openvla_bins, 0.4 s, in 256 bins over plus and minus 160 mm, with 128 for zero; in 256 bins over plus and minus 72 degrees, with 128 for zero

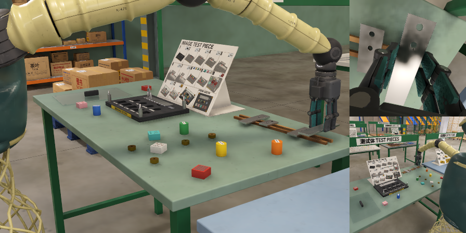R 477 22 1367, 3 96 28, 60 20 -77, 40. Base. Camera 466, -3 -96 -27

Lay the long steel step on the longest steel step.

128 121 126 128 128 128 0 128 128 128
